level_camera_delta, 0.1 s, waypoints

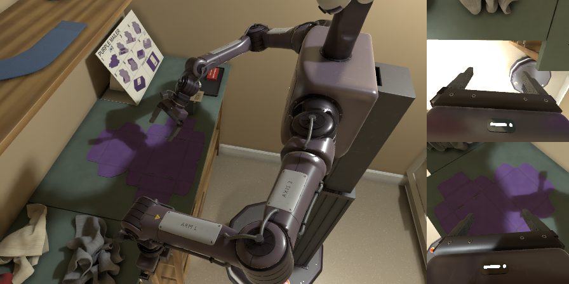R -175 900 856, -52 77 -38, -66 -8 75, 110. L -130 917 333, 0 100 0, 27 0 96, 110. Base. Camera 1823, 3 75 66, 100 -4 0

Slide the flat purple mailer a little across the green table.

R516504519498497491500 L500500500500500500500 B500500500
